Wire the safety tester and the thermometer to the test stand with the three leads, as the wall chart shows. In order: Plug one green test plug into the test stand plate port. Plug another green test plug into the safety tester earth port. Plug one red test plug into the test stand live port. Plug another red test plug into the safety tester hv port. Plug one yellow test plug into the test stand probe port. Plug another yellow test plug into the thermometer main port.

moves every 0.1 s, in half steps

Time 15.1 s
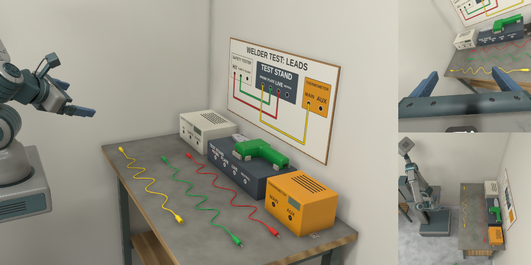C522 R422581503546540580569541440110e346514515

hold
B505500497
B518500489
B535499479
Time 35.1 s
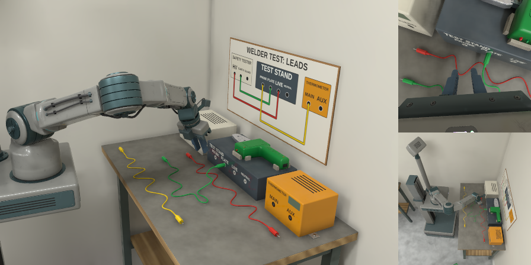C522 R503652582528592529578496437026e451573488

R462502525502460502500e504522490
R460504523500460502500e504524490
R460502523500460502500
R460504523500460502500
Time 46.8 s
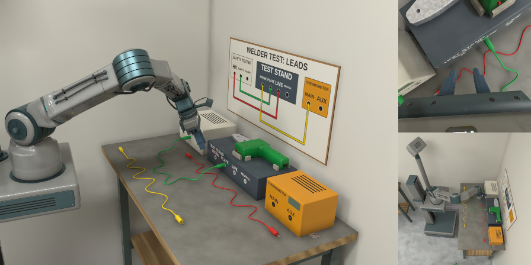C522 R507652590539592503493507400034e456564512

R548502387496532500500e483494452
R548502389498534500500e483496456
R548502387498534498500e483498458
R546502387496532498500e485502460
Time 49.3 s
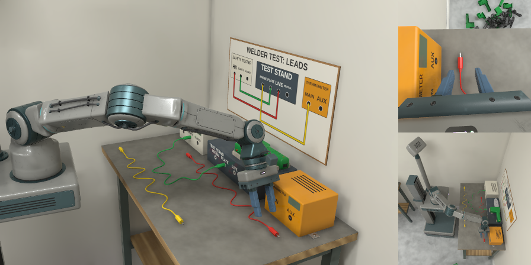C522 R548660492521590463414500450042e455581489

hold
R506514494500508500500
R512530488500514500500
R516546482500512500500
R514548482500506500500
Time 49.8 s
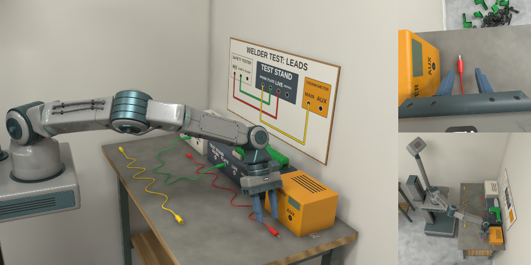C522 R550665490519591462410500456042e458586492

R510542482
R508534486500502500500
R504522492
R502510496
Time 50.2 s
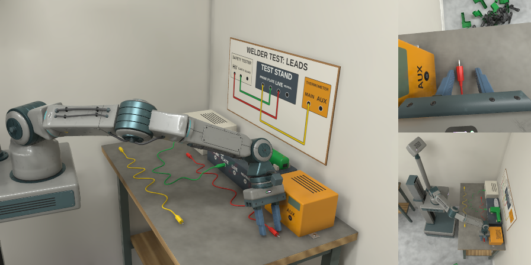C522 R552673486518591462410500457042e459592492

hold
hold
R500502498500500500460
R500502498500500500460
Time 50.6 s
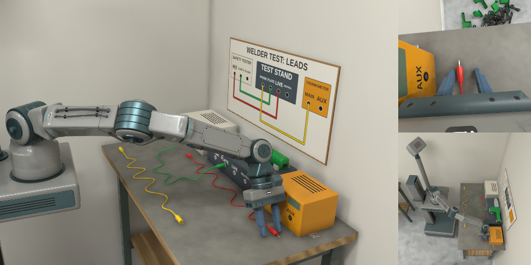C522 R552673486518591462410500457025e459592492

R500502500500500500475
hold
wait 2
R500474500
R498448502500498500500
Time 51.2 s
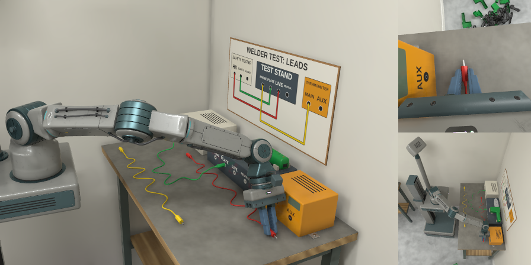C522 R552672486518591462410500457013e459592492

R494424514500490500500
R487426528500482502500
R479448544500472502500
R473476555500464502500
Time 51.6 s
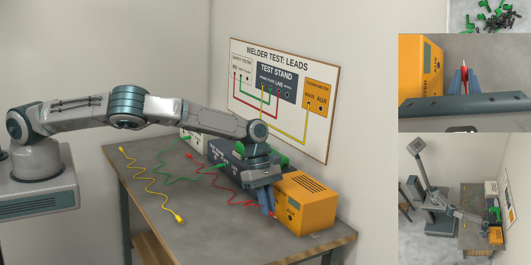C522 R550658491522591464415500447013e455580490

R471494561498458502500e474468477
R471496563498458502500
R471498565500460500500
R471498565500460500500
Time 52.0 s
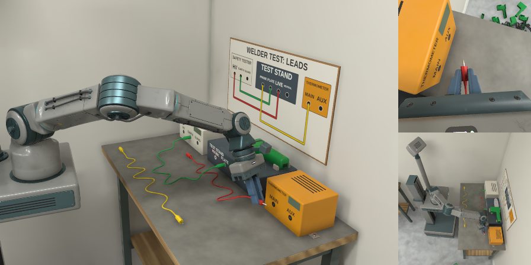C522 R544657504531590470434498425013e450574486

R469500563498460502500
R469498563498458502500
R469498563498458502500
R469498563500460500500e488490490
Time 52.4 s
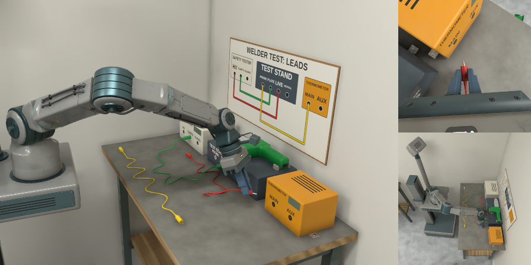C522 R537657517538590479459496409013e447569485

R469500565500460500500
R469500563498460500500
R469498565498458500500
R469498563498458502500
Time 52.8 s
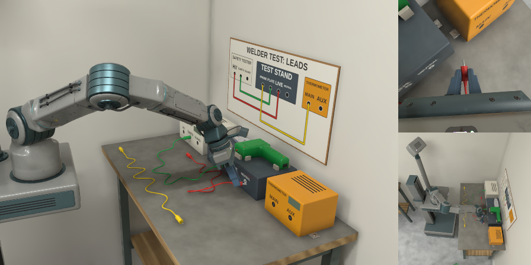C522 R531657530543590489487495401013e445567484

R469498563500460502500e496498494
R467498565500460500500e498500494
R467500565498460500500e498500496
R467502565498458500500
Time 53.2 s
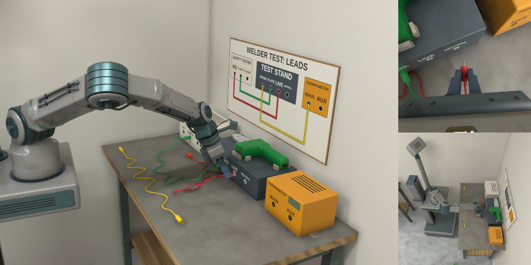C522 R524657543544590501515493401013e445566484

R473510565498458500500
R477518562500462498500
R491532550500472498500
R503540534500484500500
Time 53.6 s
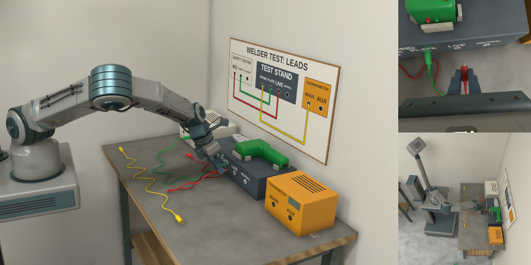C522 R520660555543590511540492409013e447568486

R508532516
R506516506
R502506502
Re502508496
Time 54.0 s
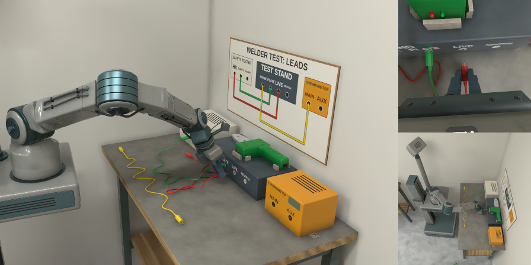C522 R521665557542590512543492410013e450572487

R502502500
hold
hold
hold
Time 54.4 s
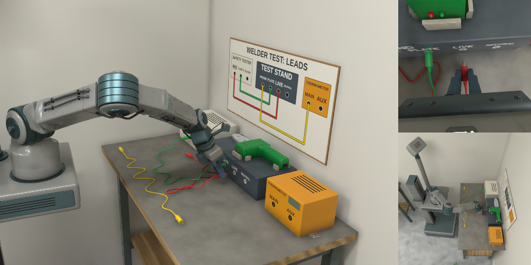C522 R521665557542590512543492410013e450573487

R510498504
R520498510500498500500
R522500510
R518500508
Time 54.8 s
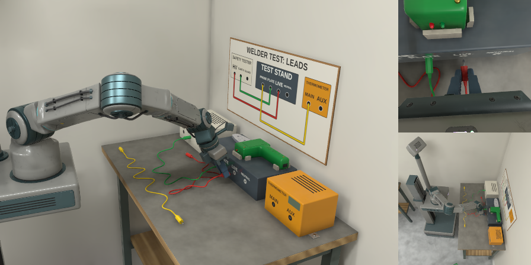C522 R525665559542590513543492410013e452574488

R514500506
R516500508
R516500508
R518498508
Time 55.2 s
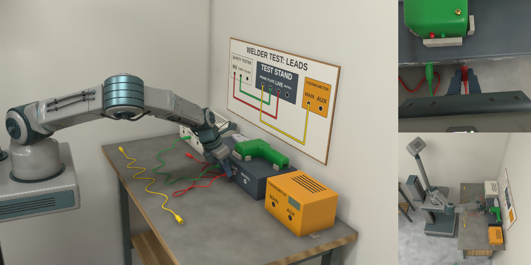C522 R528665560541590512544492410013e453575490

R520500510
R518500508
hold
hold
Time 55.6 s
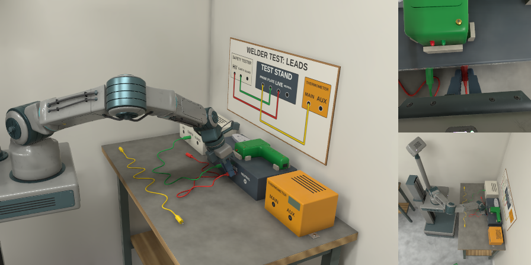C522 R529665561541590512544492410013e454576492

hold
R502500500
R498500498
hold
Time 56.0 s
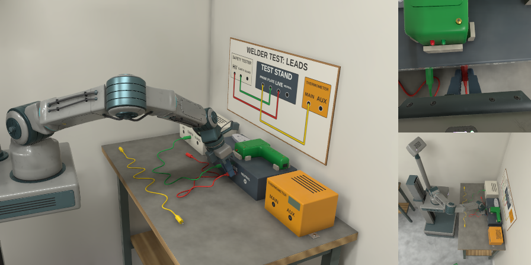C522 R529665561542590513544492410013e454576491

hold
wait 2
R496498498
hold
hold
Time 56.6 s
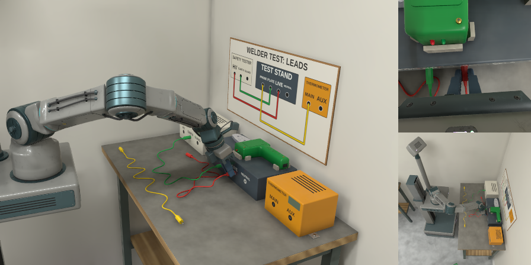C522 R529665561542590513544492410013e454575491

R496498498500500500513
hold
hold
hold
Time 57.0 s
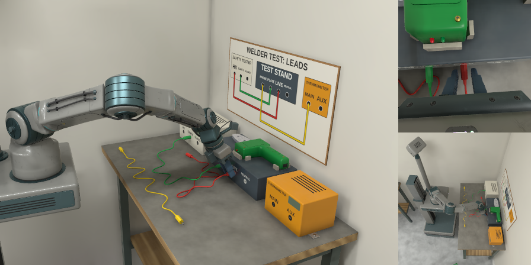C522 R529665560542590513543492410026e454575491

hold
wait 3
R502500502
hold
hold
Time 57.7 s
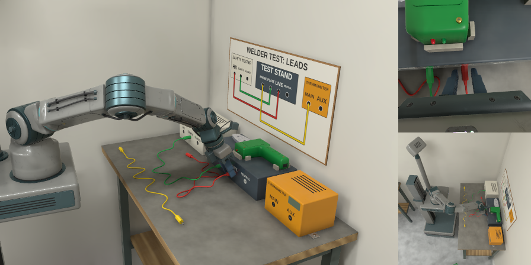C522 R529665561542590513544492410026e454575491

hold
R488474496e488486490
R476450494e476468482
R462432503500490500500e468456481
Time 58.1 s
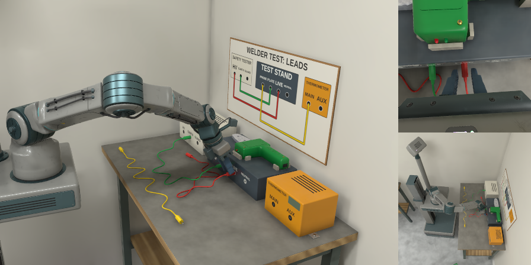C522 R527660560542590513544492410026e451572489

R456436515500480500503e470462481
R463458529500470502500
R471484539500464502500
R475502547502460504500
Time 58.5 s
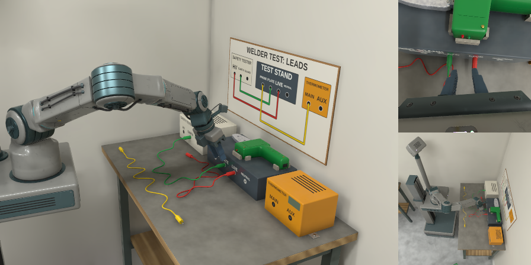C522 R519651565538590520560493420029e448568486

R475504547502458502503
R475504545502460502500
R475504545500460502500
R475502547500460502500e518538502
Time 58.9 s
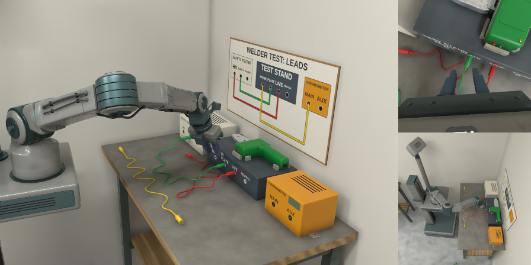C522 R514652575530590531580494440032e450573486

R475502545500460502500
R475504545502460502500
R475502545500460502504
R475502543500460502500
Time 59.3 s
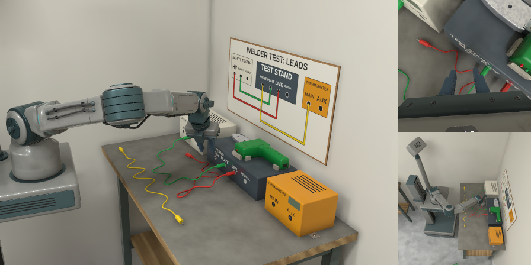C522 R509653584518591538594495465036e454580487

R473502543500460504500
R475504543500460504500
R473504543498460502503
R475504543498460502500
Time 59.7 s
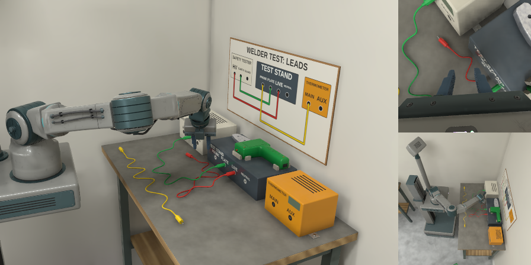C522 R503653592505591541600497493039e458586492

R473502543500460502500
R475504541500460502500
R473504541498460502503
R473506543498460502500e523530546
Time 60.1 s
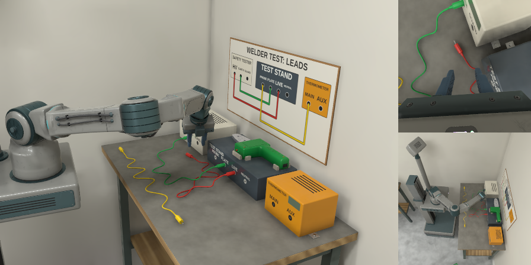C522 R498654601492591540598499522042e462591499

R475514543498462502500
R479524536500472500500
R483528530500482500500
R488524518
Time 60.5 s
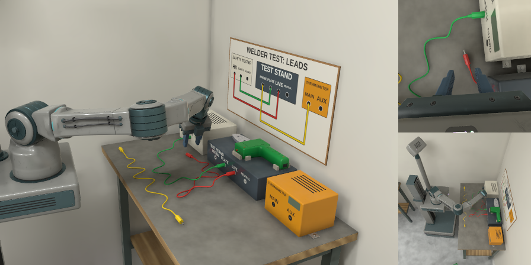C522 R493658608484592537591499542042e466597507

R494516508
R498506502500500500500
R500502500
hold
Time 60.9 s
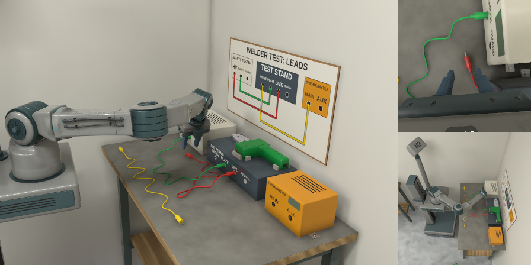C522 R492660610483592536590500543042e466598508

hold
hold
hold
R498506502500492500507
R494512502500484500517
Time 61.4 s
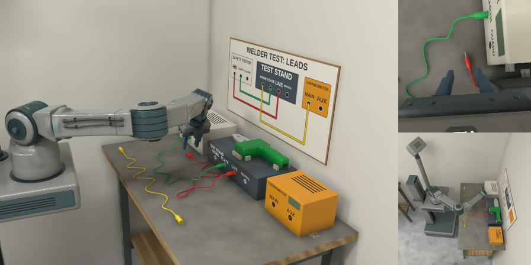C522 R492661610482592536590500545049e466598509

R490518504500476500500
R486524504500472500500
R486536510500478500500
R486546516500488500500
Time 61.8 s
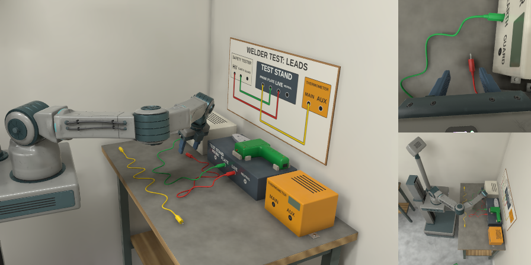C522 R490666611477592533581500559059e467602512

R486544516
R490536512500500500503
R494520506
R496510502
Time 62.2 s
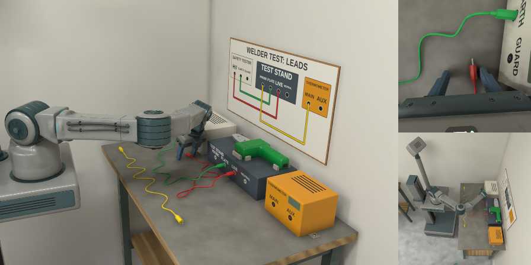C522 R488673613476592532580500560062e468606514

R498504500
hold
R500502500500500500460
R500502500500500500460
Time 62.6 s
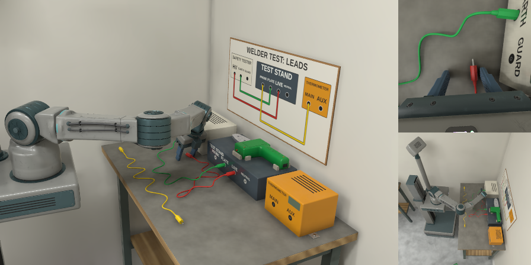C522 R488673613476592532580500560061e468606514

R500502500500500500460
R500500502500500500471
hold
hold
